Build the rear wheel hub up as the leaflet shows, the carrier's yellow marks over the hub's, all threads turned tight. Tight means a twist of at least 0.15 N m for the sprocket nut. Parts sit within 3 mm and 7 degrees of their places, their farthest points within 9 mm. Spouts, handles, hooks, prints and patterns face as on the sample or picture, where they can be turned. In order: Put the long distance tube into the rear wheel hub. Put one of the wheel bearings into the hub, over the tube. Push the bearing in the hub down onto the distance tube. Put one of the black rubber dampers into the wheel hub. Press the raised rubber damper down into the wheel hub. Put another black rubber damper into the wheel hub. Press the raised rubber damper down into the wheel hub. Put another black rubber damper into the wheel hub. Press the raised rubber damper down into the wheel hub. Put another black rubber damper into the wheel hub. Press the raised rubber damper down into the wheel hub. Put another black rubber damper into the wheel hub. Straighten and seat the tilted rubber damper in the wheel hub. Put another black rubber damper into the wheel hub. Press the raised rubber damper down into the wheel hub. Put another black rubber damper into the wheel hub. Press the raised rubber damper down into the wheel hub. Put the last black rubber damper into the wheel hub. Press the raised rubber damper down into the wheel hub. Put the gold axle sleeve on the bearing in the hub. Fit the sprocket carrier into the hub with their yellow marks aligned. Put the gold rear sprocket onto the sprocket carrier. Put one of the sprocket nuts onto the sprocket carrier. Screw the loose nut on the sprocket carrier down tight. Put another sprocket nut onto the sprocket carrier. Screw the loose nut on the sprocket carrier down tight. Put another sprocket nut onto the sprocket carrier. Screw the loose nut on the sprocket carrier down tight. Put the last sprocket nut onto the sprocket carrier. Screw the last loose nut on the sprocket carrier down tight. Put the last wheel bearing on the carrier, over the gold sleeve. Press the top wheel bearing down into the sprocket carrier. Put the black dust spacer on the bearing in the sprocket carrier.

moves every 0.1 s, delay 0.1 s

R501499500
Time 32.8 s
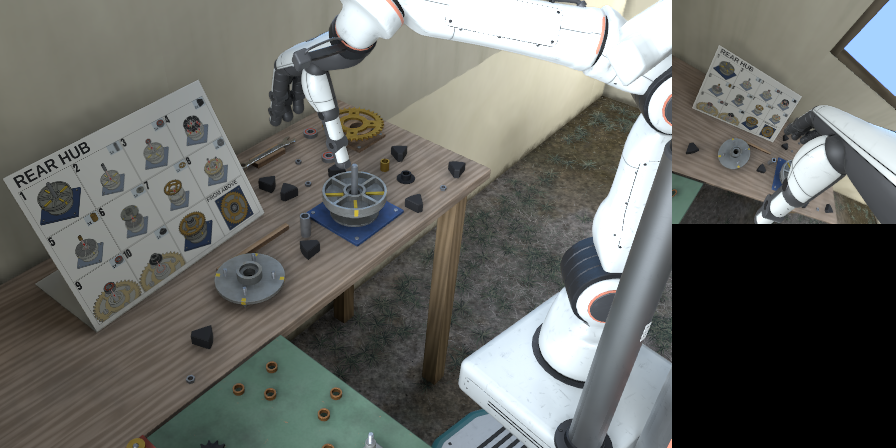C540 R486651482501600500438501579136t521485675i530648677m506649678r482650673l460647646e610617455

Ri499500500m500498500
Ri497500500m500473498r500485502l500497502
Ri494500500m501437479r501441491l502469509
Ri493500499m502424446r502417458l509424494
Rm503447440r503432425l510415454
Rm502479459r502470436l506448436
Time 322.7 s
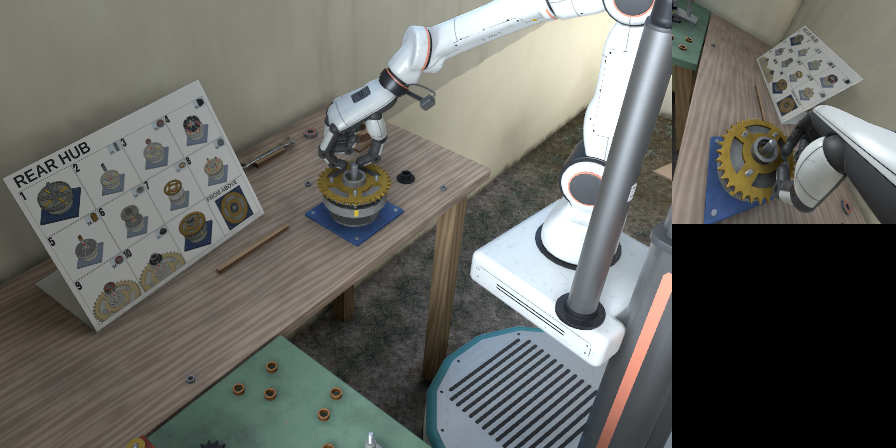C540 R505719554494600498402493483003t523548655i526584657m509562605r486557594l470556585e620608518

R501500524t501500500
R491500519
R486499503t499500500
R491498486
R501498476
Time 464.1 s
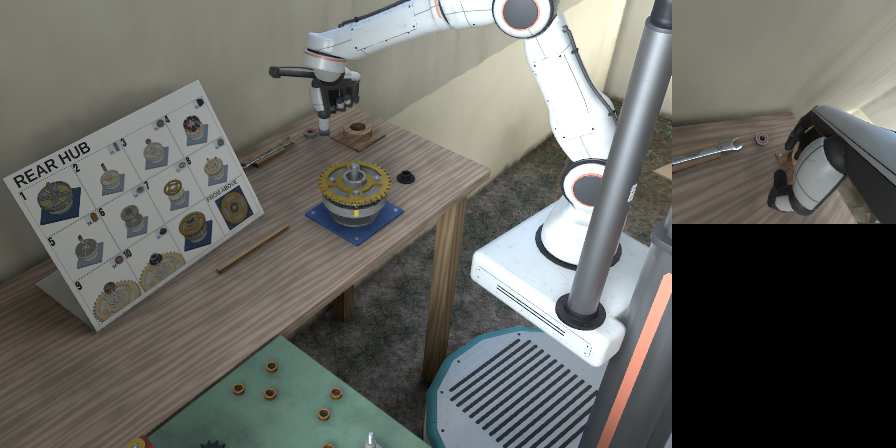C540 R489727615502600502511498599024t523535655i524599657m509562605r486557594l470555584e576623539

R488514531501505501500
R492512522501503501500
R495511514501502501500
R498506506
hold
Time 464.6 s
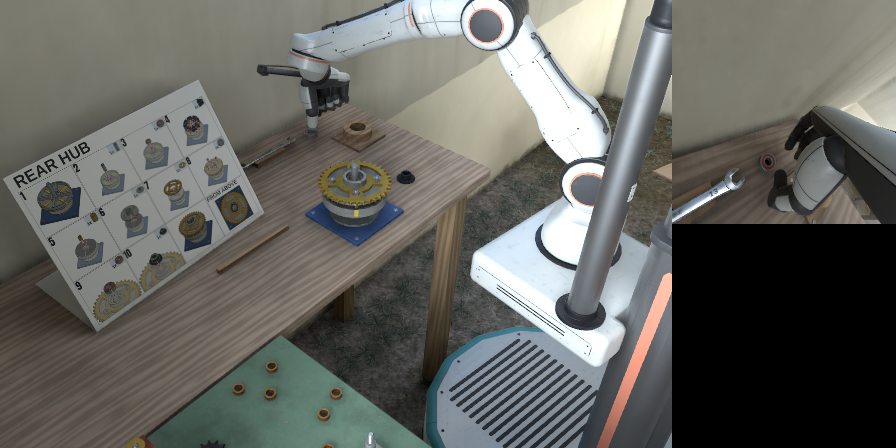C540 R485734626502600501517499598024t523535655i524599657m509562605r486557594l470555584e568631546

R501499500501500501500
hold
hold
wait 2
R501498499
R501498498
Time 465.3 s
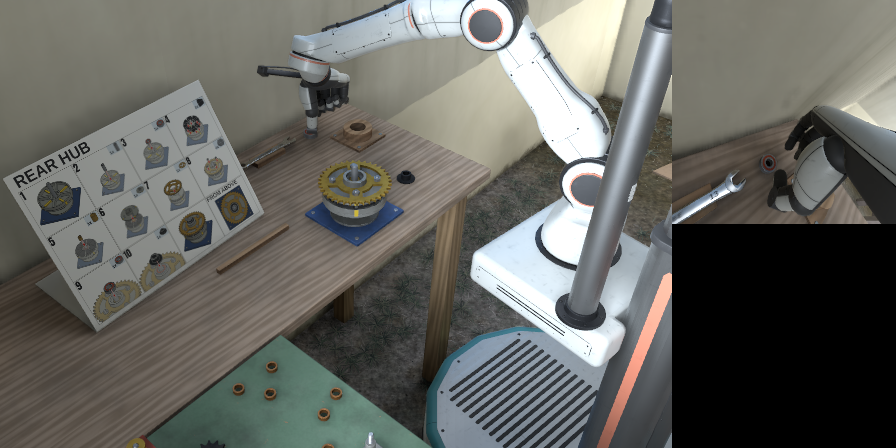C540 R485734626501600502517498598024t523535655i524599657m509562605r486557594l470555584e569630546

hold
hold
hold
R497506501
R494513501
R493516501
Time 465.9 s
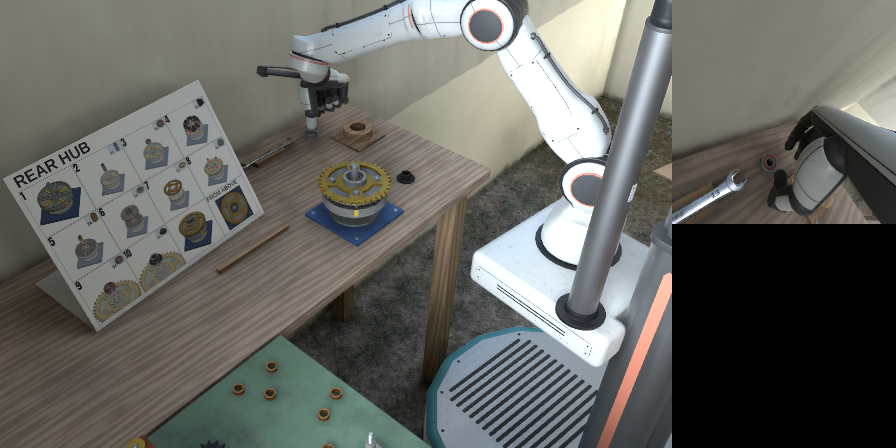C540 R483736625501600502517498598024t523535655i524599657m509562605r486557594l470555584e567632547

R494515501
R497513501
R500509501
R501504500
hold
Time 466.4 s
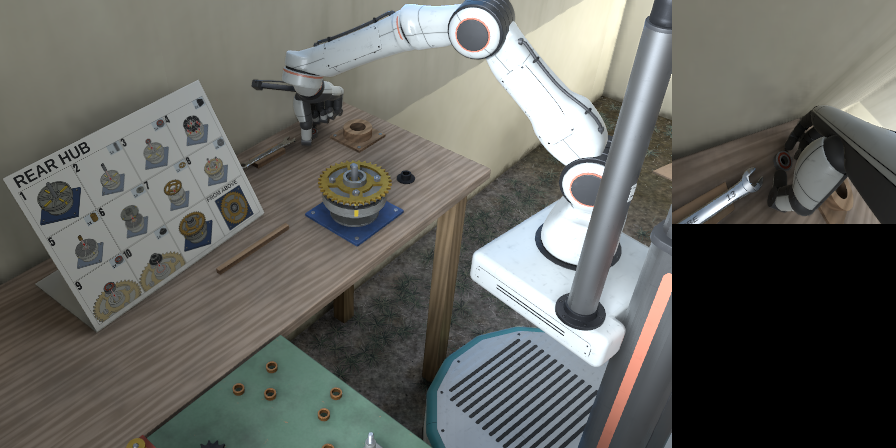C540 R481743626501600502517498598024t523535655i524599657m509562605r486557594l470555584e564635548

hold
Rt501506500i501495500
hold
Ri501495500
Ri500495500
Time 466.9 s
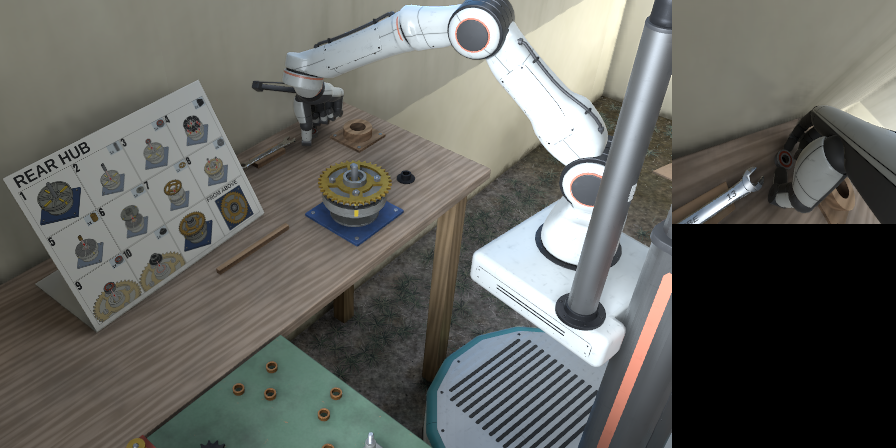C540 R481743626501600502517498598017t524540655i525594657m509562605r486557594l470555584e564635548

Rt500498499i500498499r500500499
Rt500501498i500497498m500500497r500500496l500501497
R502500500m500500495l501500496
R501500500t500505499i500496499r500500496l501501496
R501500500m500500495r500500496l501501496
R501501500m500500496r500500496
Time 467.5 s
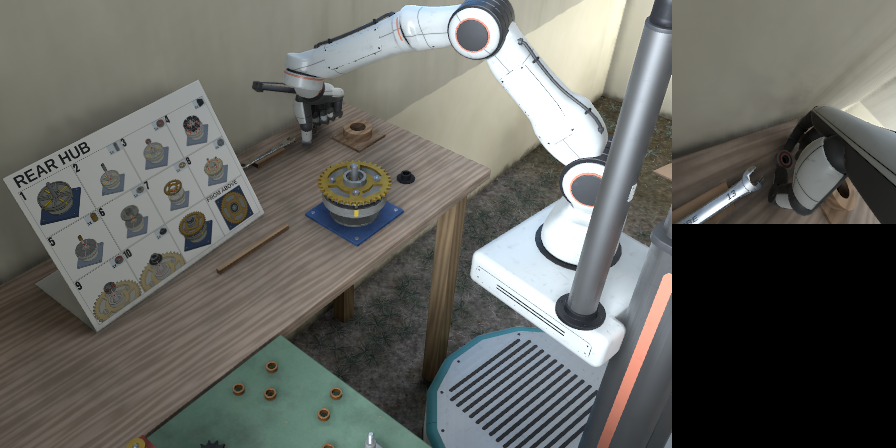C540 R481744626501600502517498598016t524539654i524592656m509562600r486557589l470556580e564635548

Rm500500496r500501496l500501497
Rm500500496r500501496l500501497
Rm500500496r500501496l500501497
Rm500500496r500501496l500501497
Rm500501496l500501497
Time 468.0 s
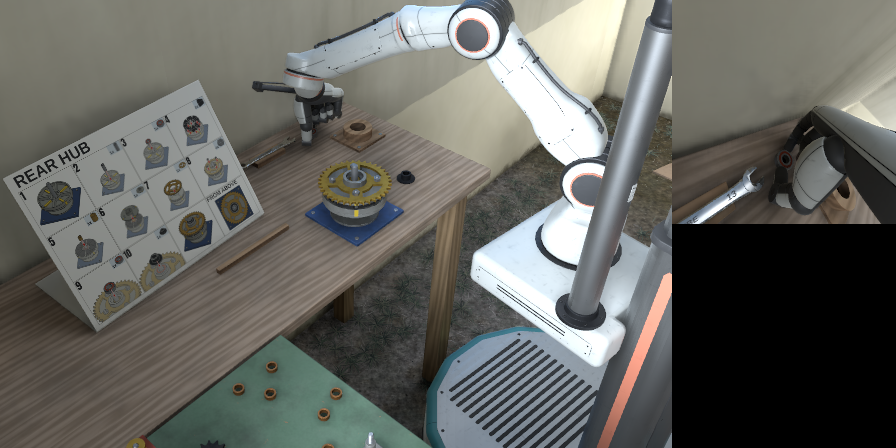C540 R481744626501600502517498598016t524540654i524592656m509562593r486558583l469558575e564635548

Rr499502498l500501498
Rm500502498r499502498
R502496497
R503488492
R505481481500501500500
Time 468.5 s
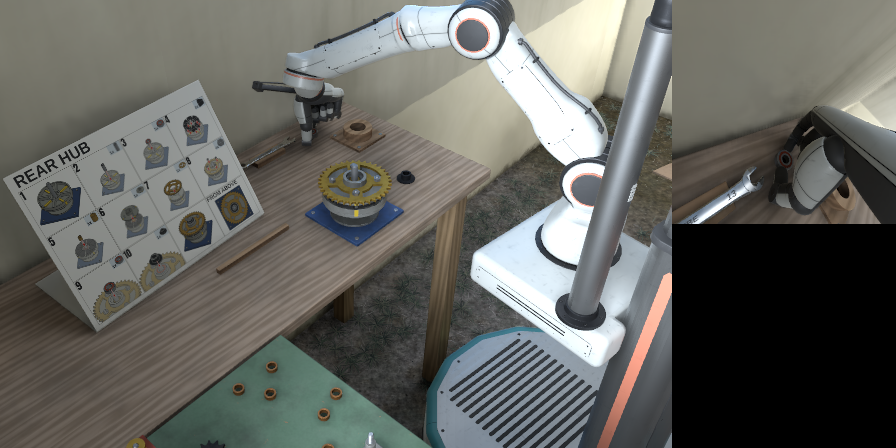C540 R481743625501600502517498598017t524540654i524592656m509564589r486560580l469559572e565634547

R507477468i501495499r500501499
R509478458
R510478454500501500500
R511479453
R511479452499501499500
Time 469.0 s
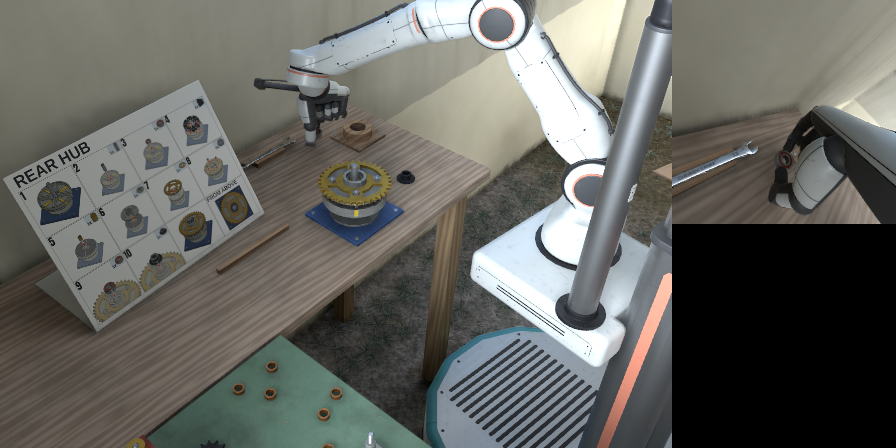C540 R485731606500600503519497598017t524540654i525592657m509564589r486561579l469559572e574623535

R513479452499501499500
R514479452499501499500
R515479452499502499500
R516480454
R518480454
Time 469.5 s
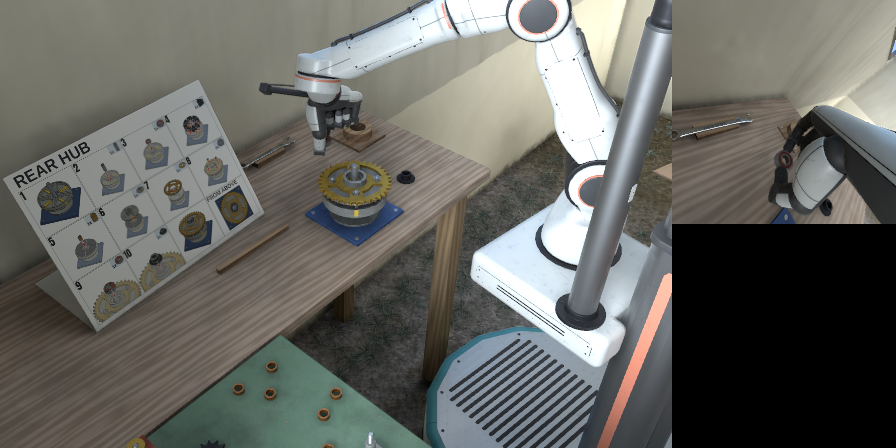C540 R492720580500600504521496598017t524540654i525592657m509564589r486561579l469559572e585616525

R520479455498501499500
R520479455
R519481457499501499500
R518485462499501499500
R516489467
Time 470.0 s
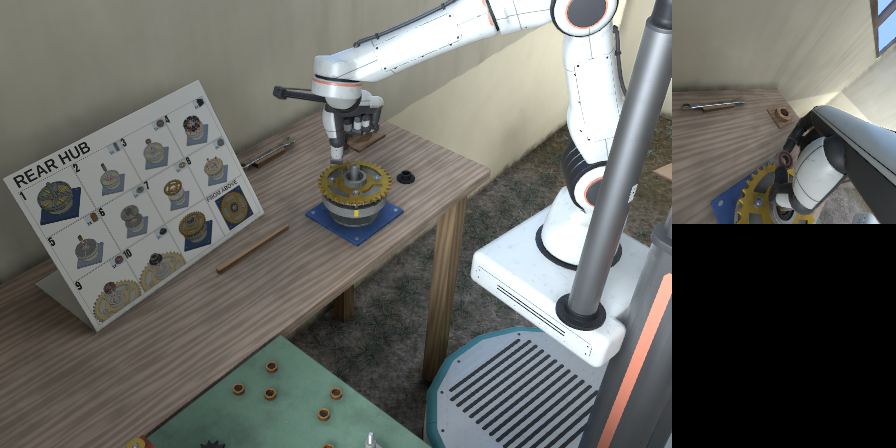C540 R501711558500600504522496597017t524540654i525592657m509564589r486561579l469559572e596611519

R513494474
R509501482
R506504489
hold
hold
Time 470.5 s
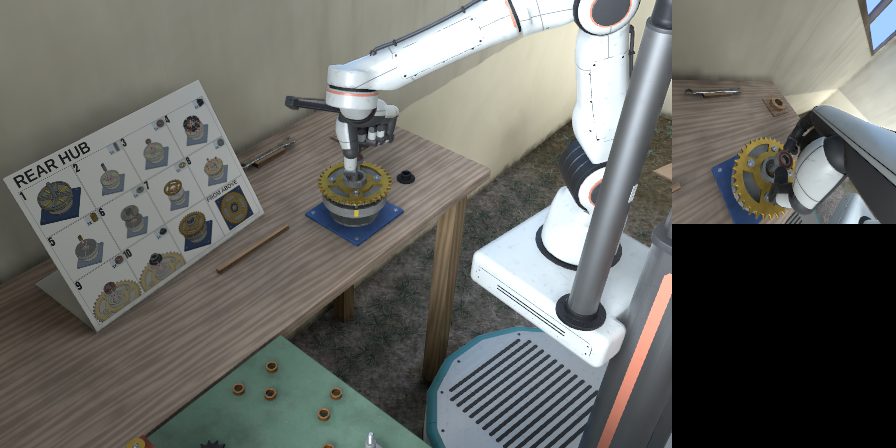C540 R507709545501600503523497597017t524540654i525592657m509564589r486561579l469559572e602610517

hold
hold
hold
R501500500
R500501500499501499500
R500503500499501498500
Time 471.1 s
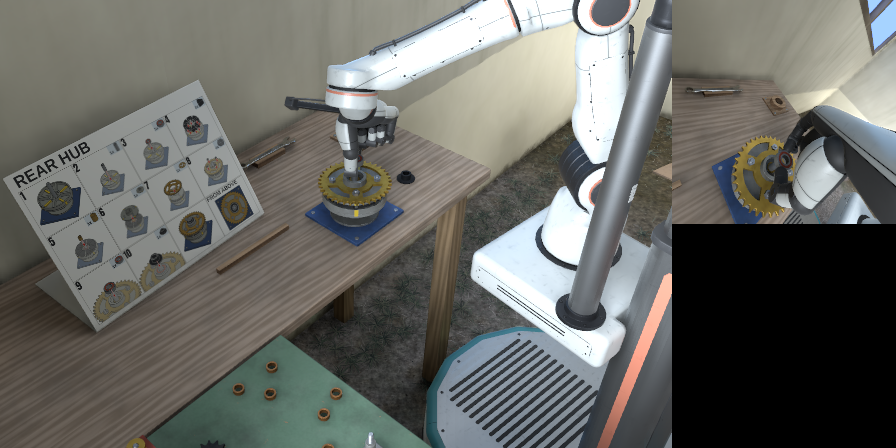C540 R507709545501600502523497597017t524540654i525592657m509564589r486561579l469559572e601610517

R500504501
R501504501
R502504501
R502504500
hold
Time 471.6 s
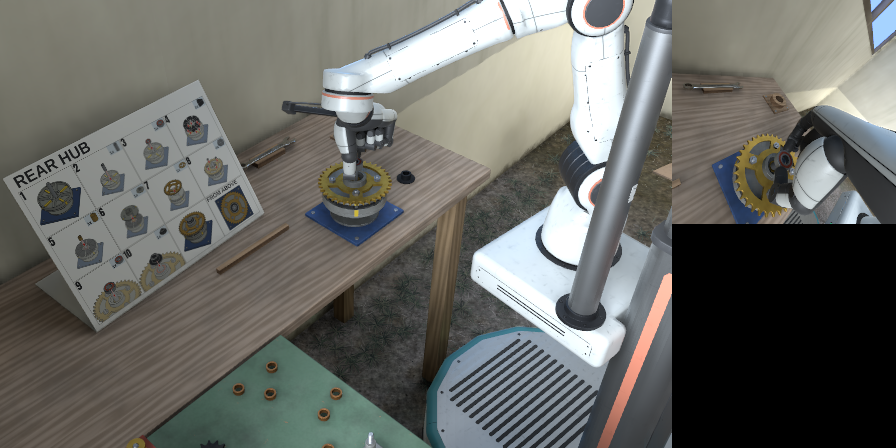C540 R507711545503600502524498597017t524540654i525592657m509564589r486561579l469559572e599611517

hold
hold
R501503501
R500507501
R501508500
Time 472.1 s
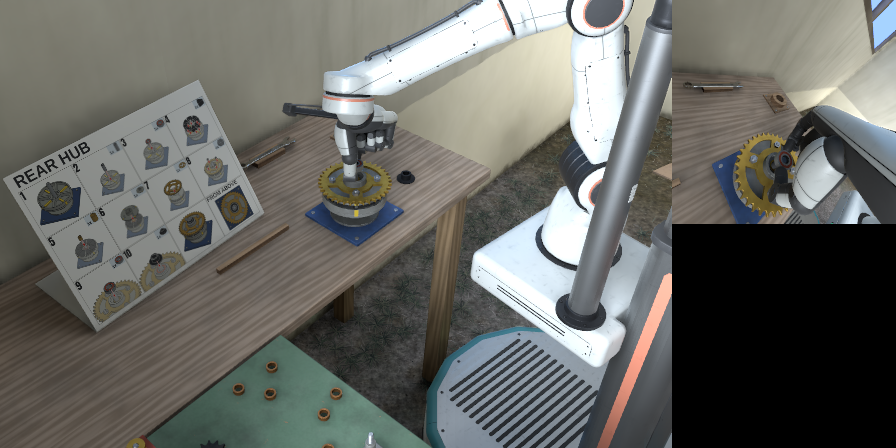C540 R507712545503600502524498597017t524540654i525592657m509564589r486561579l469559572e599611517

R501506500t501503500i500496499
R501503500t500501500i500499500
Rt500499500i500501500
Ri500501500
Rt499498500i500502500
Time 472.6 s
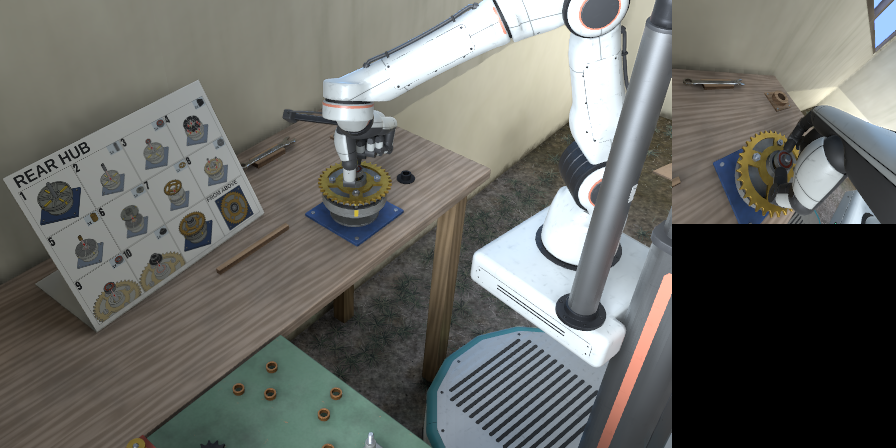C540 R507715545503600502524498597019t524538655i524593657m509564589r486561579l469559572e598611517

Rt500497500i500502500
Ri500502500
Rt500499500i500502500m500499503r500499502l500499502
Rt500501500m500499508r500498506l501498505
Ri500501499m500499508r500498505l502496506
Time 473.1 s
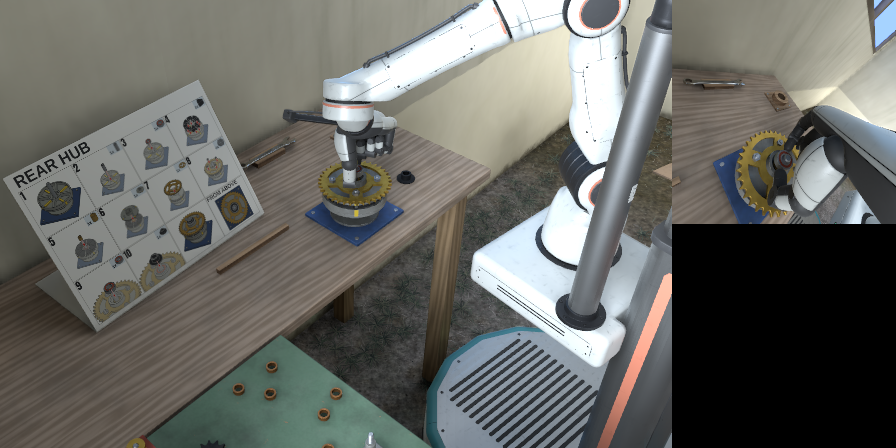C540 R507715545503600502524498597023t524536654i524596657m509563591r486560581l469559573e598611517

Rm500500509r500498509l501498507
Rm500499508
Rm500499506r500499507l500500505
Rm500499504r500500503
Rm500500502r500500502l501500502
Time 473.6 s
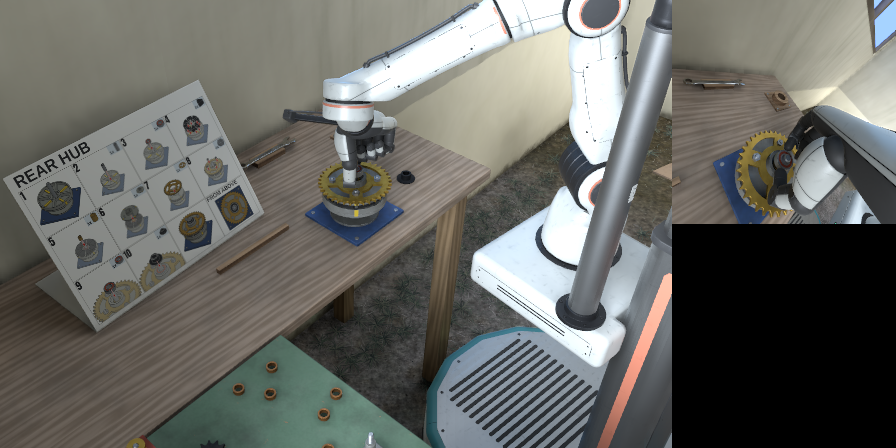C540 R507715545503600502524498597021t524537654i524597656m509562604r486557591l469556582e598611517

Rr500500501l501500501
hold
R501500501l500500501
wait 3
R501492501t500499500
R501487501500500501500
R500490501497500504500
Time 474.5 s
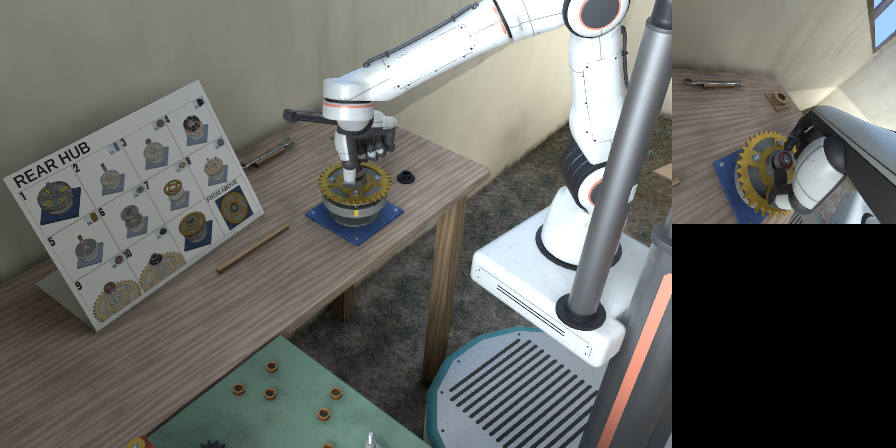C540 R507713545503600502524498597022t524537654i524597656m509562606r486557594l470556585e599611517

R500497502494500506500
R500499503493500508500
R500500502493500508500
hold
hold
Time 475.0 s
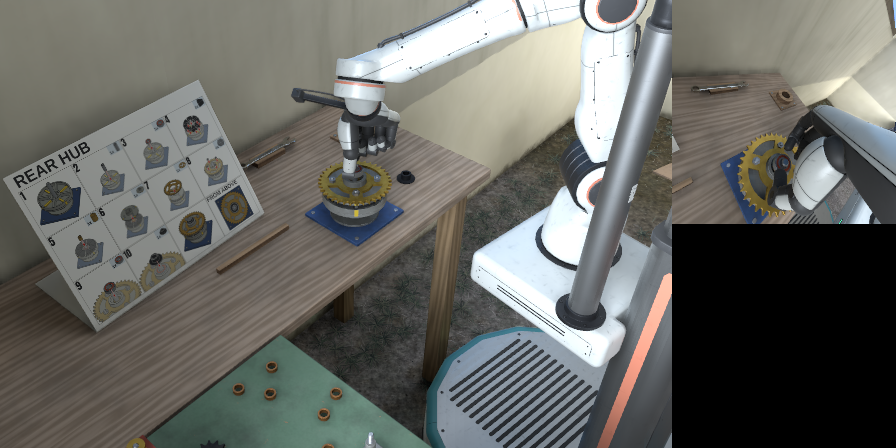C540 R506712546491599491523511597022t524536654i524597656m509562606r486557594l470556585e606609518

hold
R501499501t500506500i500495500
R501499501499500500500t500511500i501490500
Rt500506499i500496499m500500498r500500499l501500499
Rt500498500i500499500m500501500r499500500l501500500
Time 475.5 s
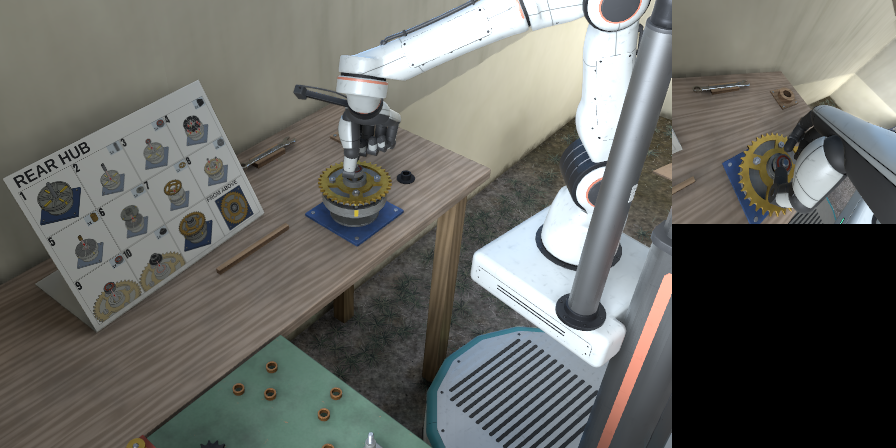C540 R506712546491599490523512597011t524544654i525590656m509562605r486557594l470556585e606609518

Rt500498500i500497500m500500501r499500500
Rt500501501i500496501m500500501r500500501
Rt500504500
Rt501505499i501496499m500500499r500500499
Rt501512495i502489494m500500496r500500496l500501497
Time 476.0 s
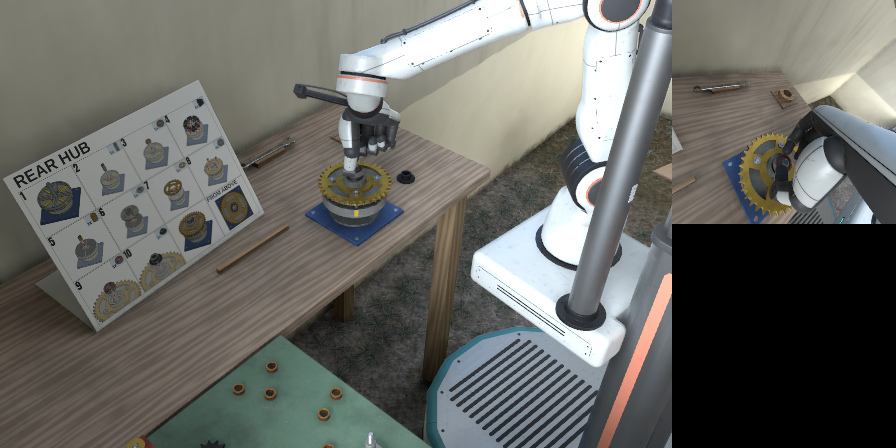C540 R506712546491599490523512597009t524545655i525587657m509562605r486557594l470555585e606609518

Rt500499500i500499500m500500501r500500499l500500501
R501502500t500503499i500496499m500500499r500500499l500500499
R502505501t500497502i499506503m500500503r500500502l500499502
R502509501
R501510500
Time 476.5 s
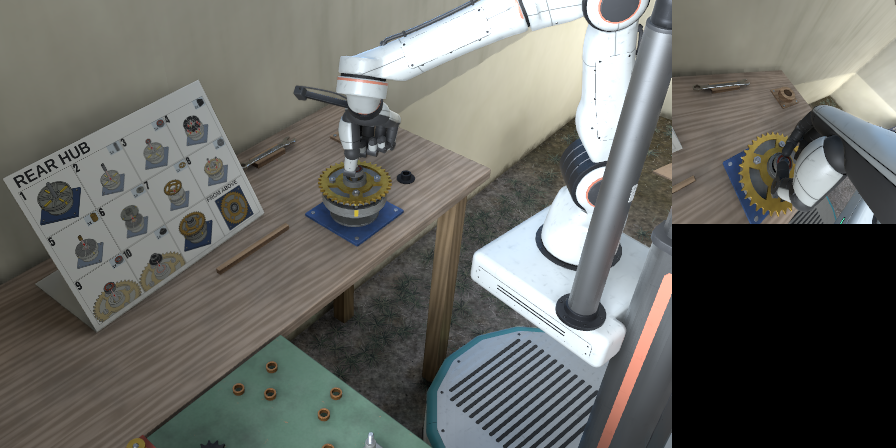C540 R506713546491599490523512597002t525549653i526583655m509561605r486557593l469555584e606609518

R501514500t500498502i499504502
R502517500i499504503
R502518500t500497503
R502518500t500497504i499505504
R503509499501500499500t500495504i498508504
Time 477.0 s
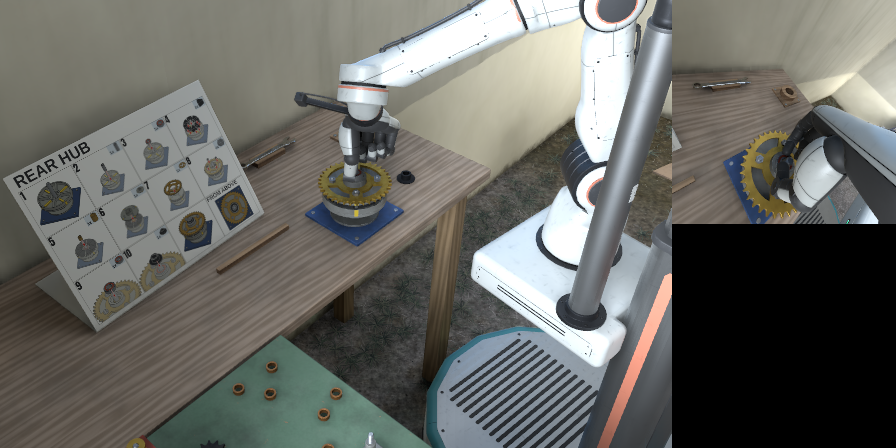C540 R505717546490599491523511597004t524548652i526584654m509561606r486557594l469555585e604609518

R503497499502500499500t500494504i498509505
R503492498504500498500t500499502i499503503m500500499l501500499
R503493498507500498500t500505498i501496499m500500496r500500497l501501497
R502498499506500499500t501510496i502490496m500499495r500500496l501501496
R502507500503500499500t500501500i500499500m500500501r500500501l500500501
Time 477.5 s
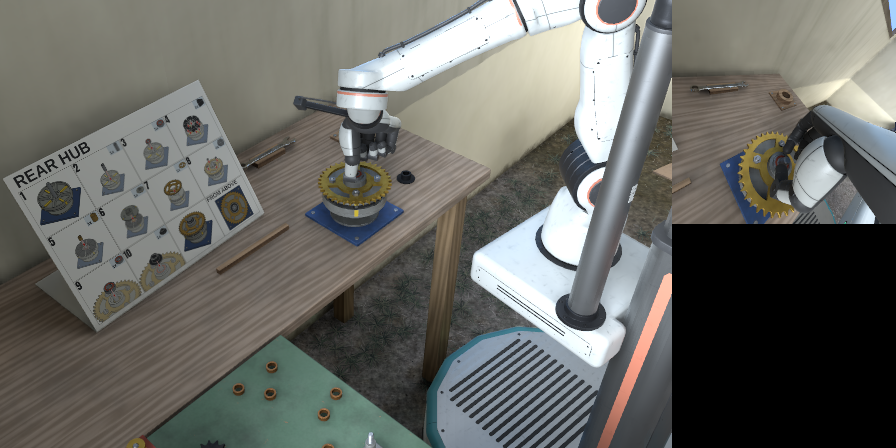C540 R506714546493600499523503597005t525548654i525586656m509561603r486557592l470556583e604610517

R502512501
R501514501t499497502
R502515500t499497502
R502516500
R502518501i499503504
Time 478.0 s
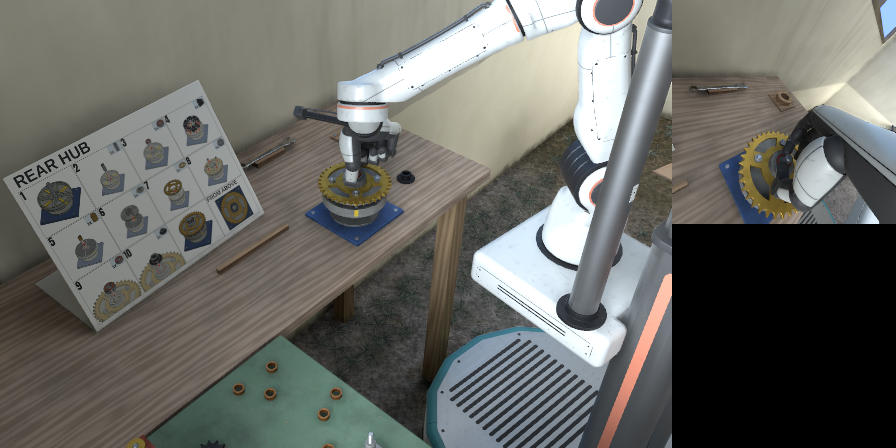C540 R506717546493600501523501597003t524548652i526585654m509561605r486557594l469555585e602610517

R502520501t500496504
R502521500t500496505i499504505
Rt499496506i498505506
Ri498506507
Rt499496507
Rt499495507i498506508
R502515501t499492507i497510508
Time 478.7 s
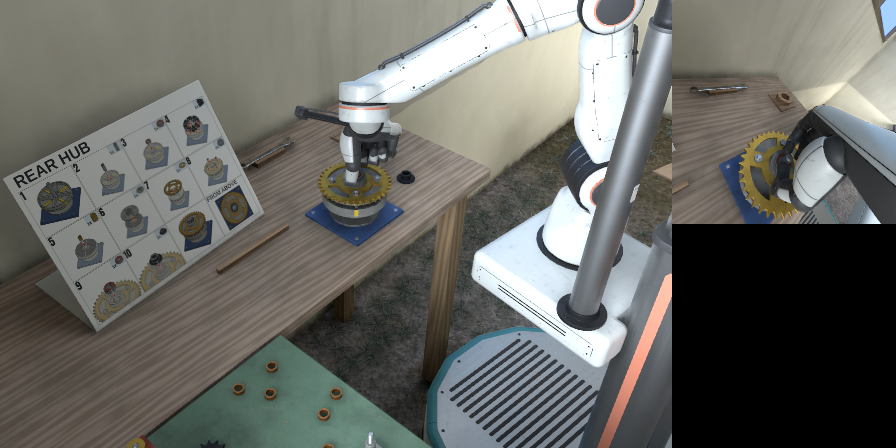C540 R506717546492600501523501597003t524548652i526585654m509561605r486557594l469555585e602610517

R502504501t499491507i497511508
R503494500499500499500t499490507i497512508
R505488500498500500500t500490505i498512506
R508485499497500500500i500502499
R510485499t501503496i502494495
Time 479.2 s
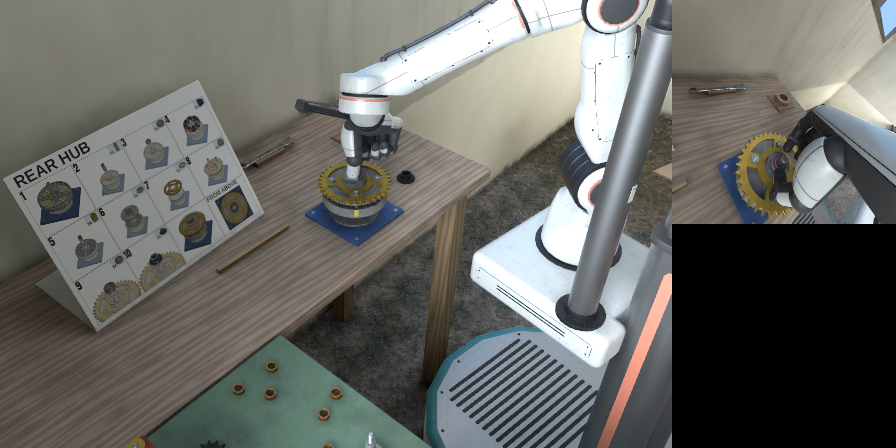C540 R507713545493600499523502597019t524538660i523597662m509561605r486557594l469555585e605610517

R509490499499500500500t500506495i501493495
R505496499t500506496
Ri500498499
hold
hold
R494500502t500502500i500498500
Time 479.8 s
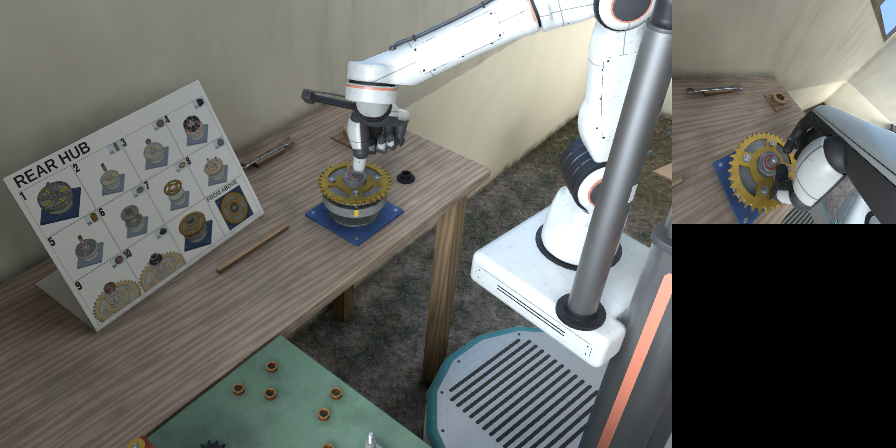C540 R510710545493600498523504597010t524544655i525589657m509561605r486557594l469555585e609609518

R489501503501500500500t500500499i500497499l501500499
R491506503t501506497i502491496m500500497r500501497l501501497
R498512501501500500500t500500499i500498499m500500501r499500500l501500500
R501515501t500503499i500497499m500500499r500500499l500500499
R501516500t500499502i499503502m499501502r500500502l500500502
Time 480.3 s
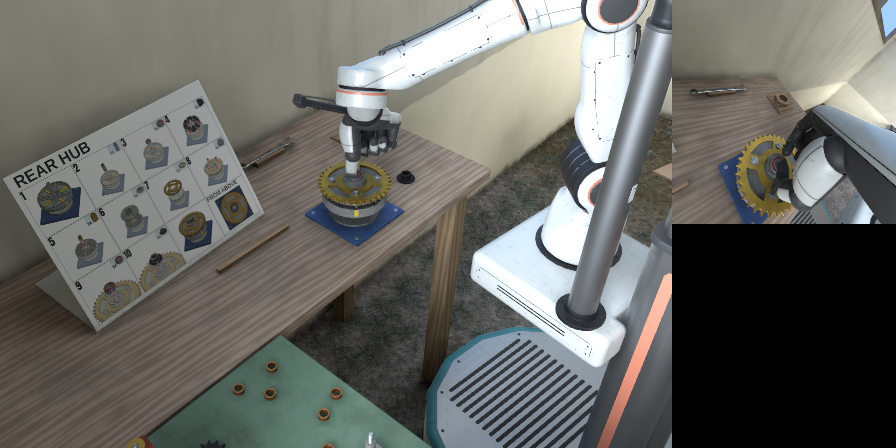C540 R506714545494600499523502597004t525547653i526584655m509561604r486557593l470556584e604610517

R501516500l500500501
R502514500r500500501
R502514500t500498502i499503503m500500501
R502516501
R502517501t500500501i499501502m500500499
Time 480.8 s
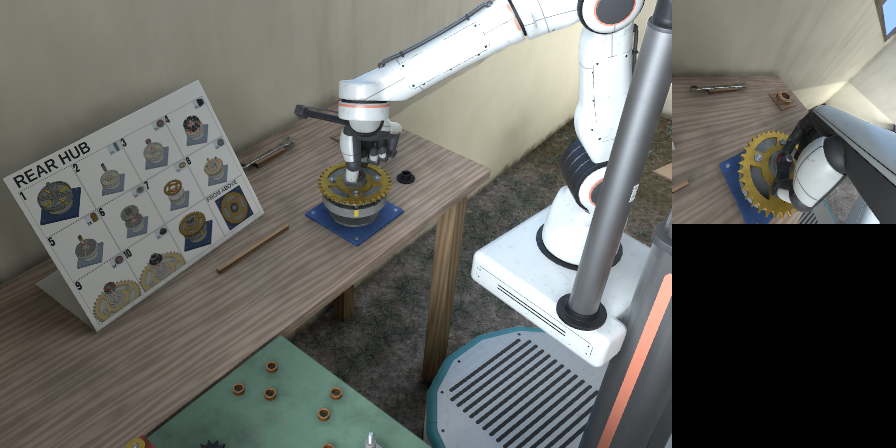C540 R506717545492600500523502597004t524548652i526585653m509562605r486557594l470556585e603610517

R502519500t501504500i500498501m500500496r500500496l501501497
R502521500t501509499i501494500m500500495l501501496
R502521500t502511498i501491499m500500495r500500496
Rt502512498i501491499m500500495r500500496l501501496
R503521501t502511499i501493500m500500496r500500496
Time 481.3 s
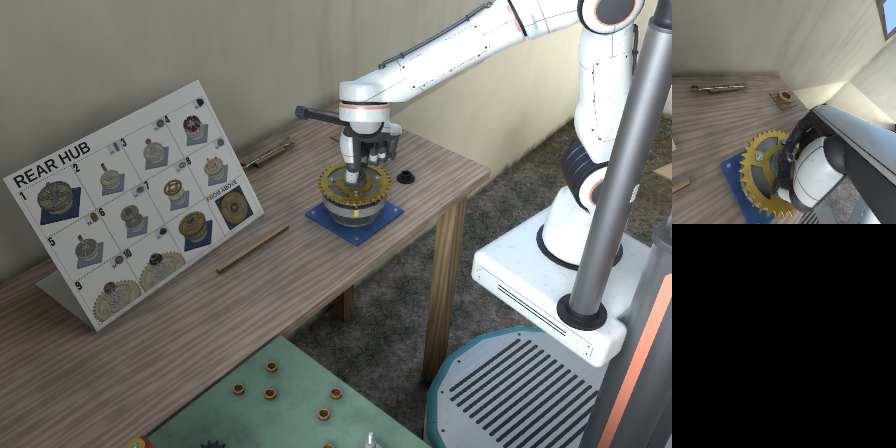C540 R506718545491600500523502597001t524550650i527582651m509562600r486557590l470557581e603610517

Rt502510499i501494500m500500496r500501496l500501497
Rm500500496r500501496l500501497
R503519501t501507500i500496501l500500498
R503509501t500502500i500498500m500500501r500500501l501500501
R503497501t500499500i500501500m500500503r500499503
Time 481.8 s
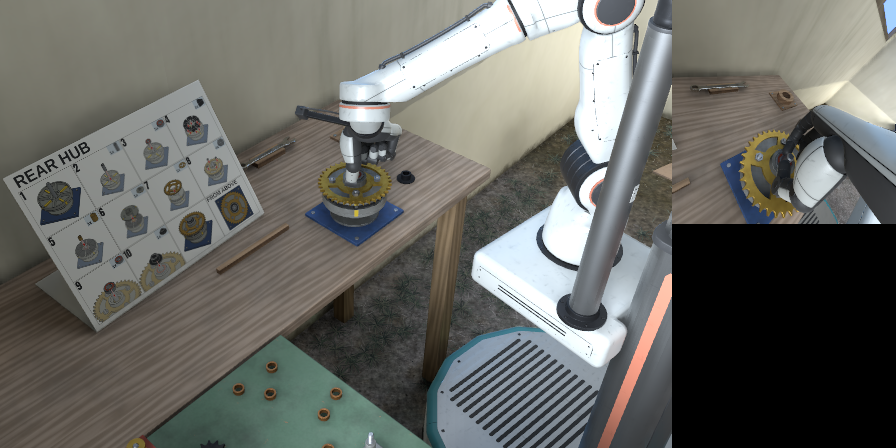C540 R506718545492600500523502597000t524550650i527582651m509562593r486558584l469558576e603610517

R504488501499501499500
R506480500
R509481499499500501500i500499500
R511487498i500500501m500500501r500500501l500499501
R508494499499500500500t500498502i499503503m500500503r500500503l500498503
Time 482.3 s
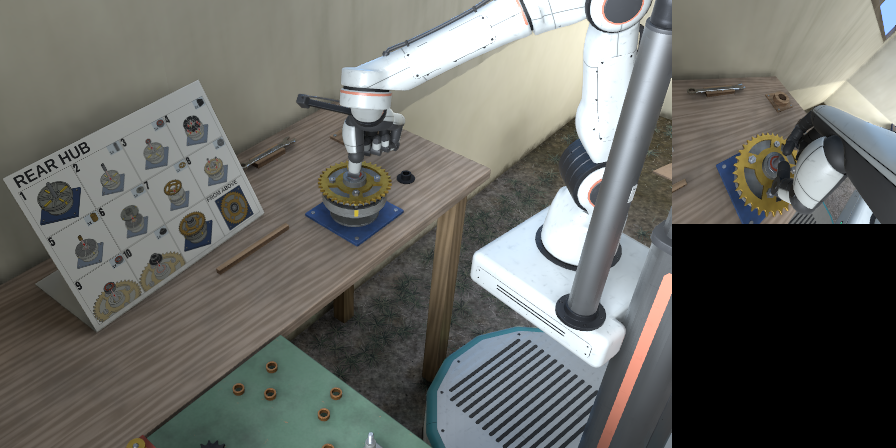C540 R509711545492600498523503597002t524549650i527582651m509562596r486557587l470558578e609609518

Rt500497504i499505504m500500507r499501504l500498504
Rt500496504i498505504m500500507r499501504l501498504
Ri499503502m500500503r500500503l500500503
R502499501m500500502r500500503l500500502
R506498505m500500502
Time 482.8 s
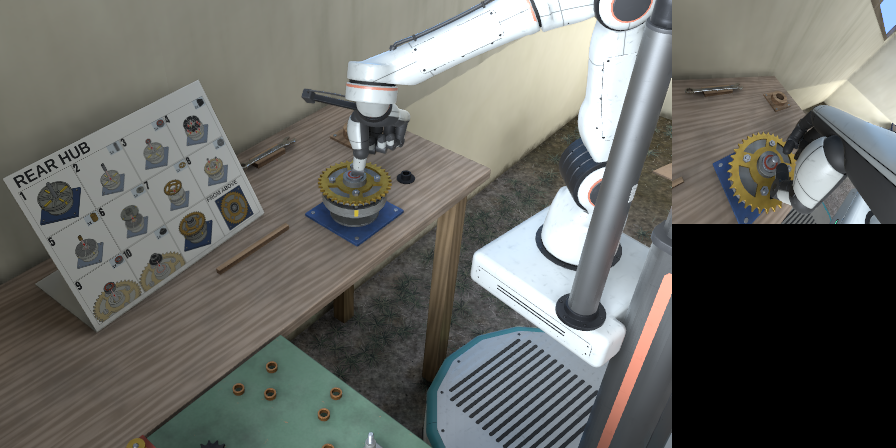C540 R510710545493600498524504597009t524545654i525589656m509562603r486557592l470555583e610609518

R512498512500499499500t500498500i499502500r500500501l501500501
R520503520t500496500i499504500
R526509527501499498500
R531514532502499498500
R532515533502498498500
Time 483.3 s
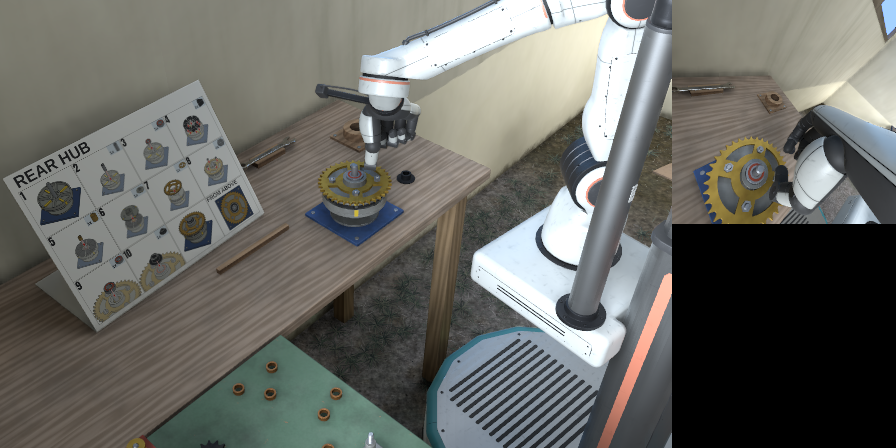C540 R519712555495600498522503598015t524541654i524592656m509562605r486557593l470555584e618608518

R532516533502498498500
R531517532503499498500
R529520530503499498500
R526521526502499498500
R520522519502499498500
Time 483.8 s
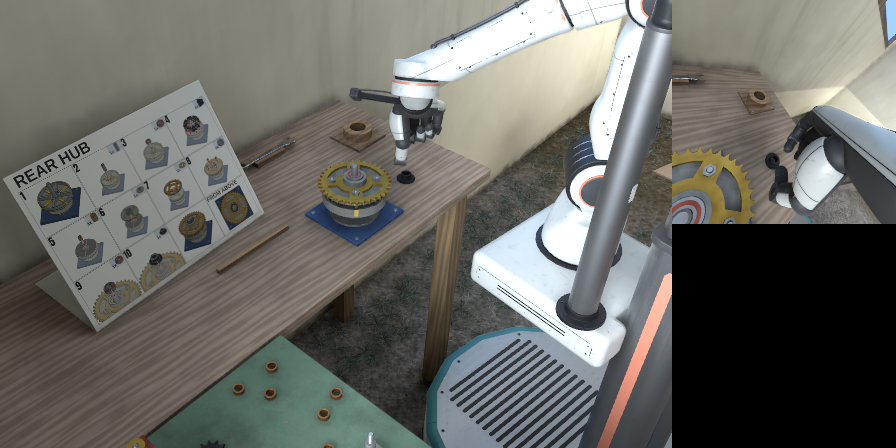C540 R536722572498600500518500598015t524541654i524593656m509562605r486557593l470555584e625608517

R514522513
R508520508502500498500
R503515504
R501509501
R501503500501500500500
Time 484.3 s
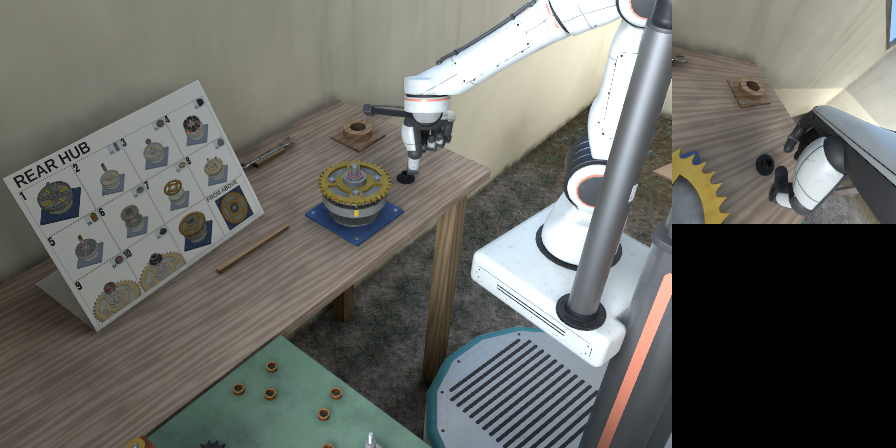C540 R541732577501600501518498598015t524541654i524593656m509562605r486557593l470555584e621608518

hold
hold
R497506501
R493512502
R492516502
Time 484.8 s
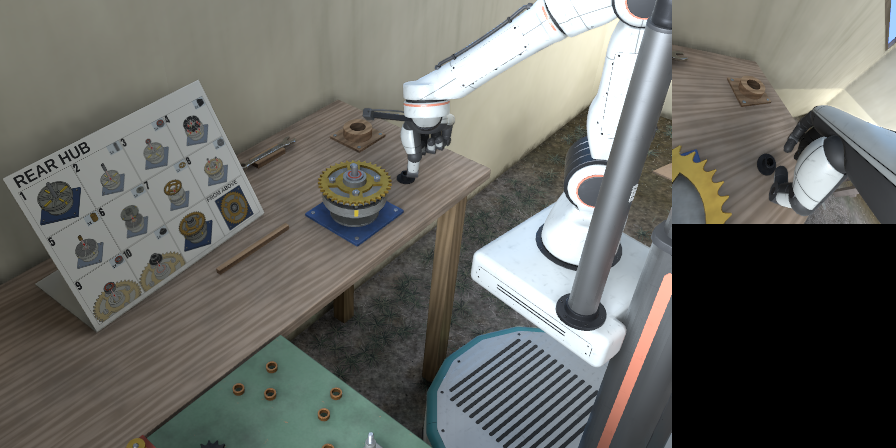C540 R540735578501600502518498598015t524541654i524593656m509562605r486557593l470555584e616608519

R494516501
R497514501
R500510500
R501505500
hold
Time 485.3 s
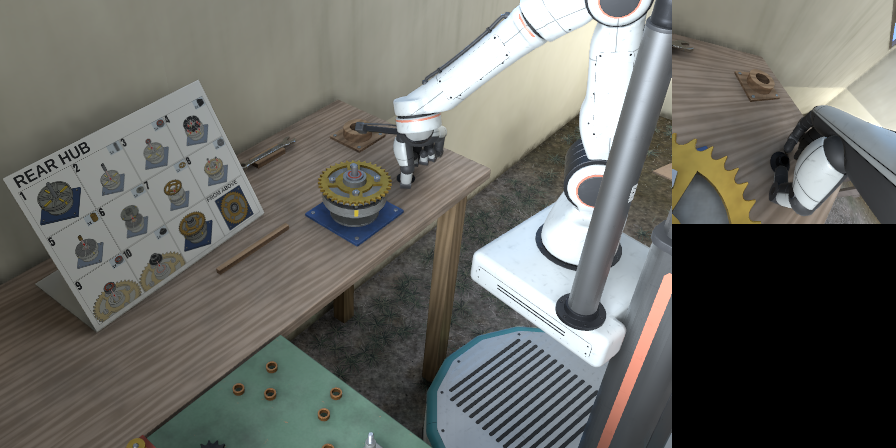C540 R538742578501600502518497598015t524541654i524593656m509562605r486557593l470555584e610609521

hold
hold
R501500500t500507500i500495500
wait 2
Rt500500499i500499499
Rt501501499i501498499m500500497r500500497l500501498
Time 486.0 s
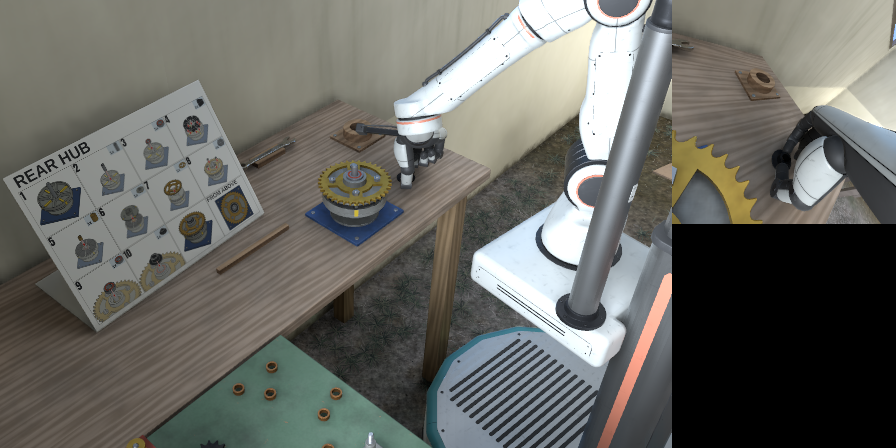C540 R538742578501600502518497598008t524546654i525589656m509561605r486557593l470555584e610609521

Rt501502499i501497499m500499495r500500496l501500496
R501500500r500500496l501501496
Rt500503499i500497499m500500495r500500496l501501496
R501501500i500497499m500500495r500500496l501501496
Rt500503499m500500496r500501496l500501497
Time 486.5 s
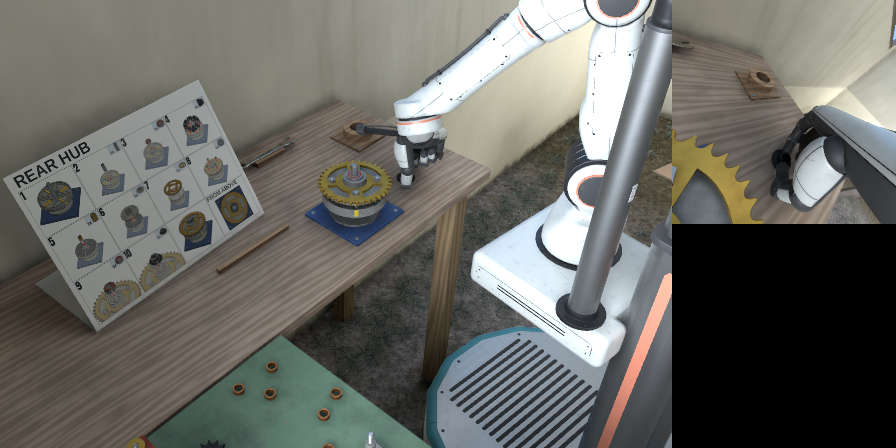C540 R538742578501600502518497598006t525547654i525587656m509561599r486557588l470557579e610609521

Ri500497499m500500496r500501496l500501497
Rm500500496r499501496l500501497
Rm500500496r499501496l500501497
Rm500501497l500501497
Rm500502498r500502498
